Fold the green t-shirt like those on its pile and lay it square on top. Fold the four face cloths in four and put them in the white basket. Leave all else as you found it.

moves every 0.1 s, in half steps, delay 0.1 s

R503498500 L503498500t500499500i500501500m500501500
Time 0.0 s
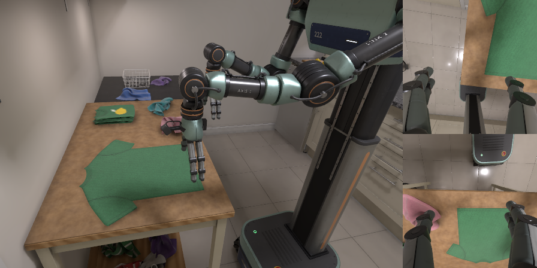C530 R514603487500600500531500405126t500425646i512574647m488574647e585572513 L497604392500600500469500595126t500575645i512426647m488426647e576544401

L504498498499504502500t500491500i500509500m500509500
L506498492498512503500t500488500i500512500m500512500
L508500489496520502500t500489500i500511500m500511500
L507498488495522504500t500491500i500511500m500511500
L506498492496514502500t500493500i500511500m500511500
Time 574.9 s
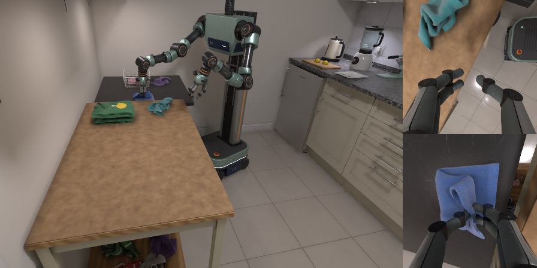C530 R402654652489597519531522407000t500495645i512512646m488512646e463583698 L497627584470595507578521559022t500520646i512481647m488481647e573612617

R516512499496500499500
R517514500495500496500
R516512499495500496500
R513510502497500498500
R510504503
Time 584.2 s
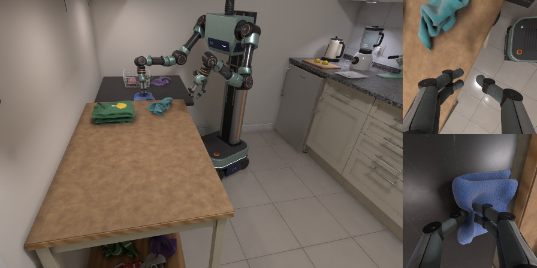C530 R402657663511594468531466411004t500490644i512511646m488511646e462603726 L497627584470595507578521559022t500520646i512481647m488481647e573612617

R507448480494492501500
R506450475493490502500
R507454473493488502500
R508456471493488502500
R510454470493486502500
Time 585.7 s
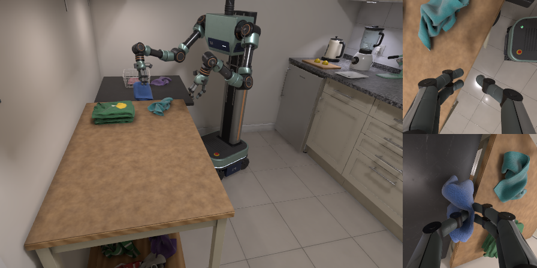C530 R406632647516589458553457427004t500490644i512511646m488511646e459596717 L497627584470595507578521559022t500520646i512481647m488481647e573612617

hold
hold
hold
hold
hold
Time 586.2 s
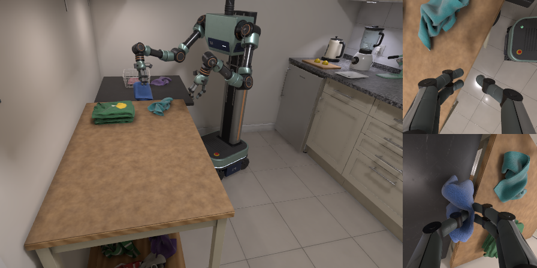C530 R406632647516589458553457427004t500490644i512511646m488511646e459596717 L497627584470595507578521559022t500520646i512481647m488481647e573612617

hold
hold
hold
hold
hold
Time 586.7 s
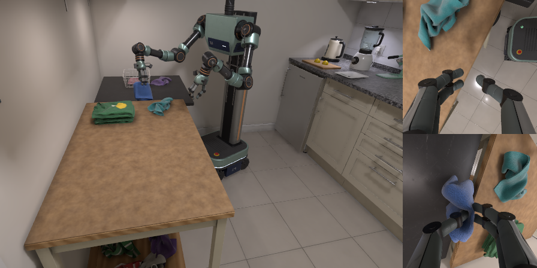C530 R406632647516589458553457427004t500490644i512511646m488511646e459596717 L497627584470595507578521559022t500520646i512481647m488481647e573612617

hold
B500499496
B502494485
B504487469
B506481455
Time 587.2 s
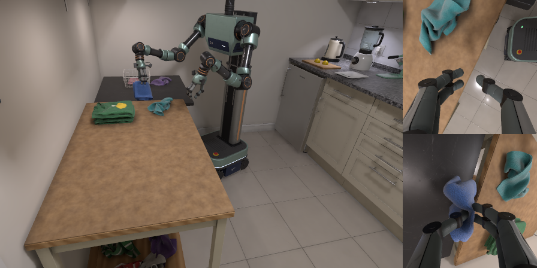C530 R403631652515590458551457426004t500490644i512511646m488511646e459596720 L492627587469595508580521557022t500520646i512481647m488481647e570612617

B507477443
B507473435
B507472432
B507473433
Ri500479490 B507476439
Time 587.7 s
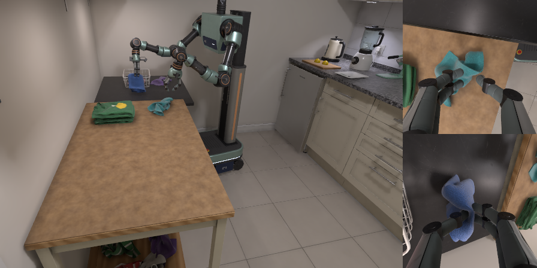C530 R382632699505589456533457416004t500490644i512511646m488511646e452596750 L453627615472595514591521537022t500520646i512481647m488481647e539612626

B506480450
B504485462
B502492478
hold
hold
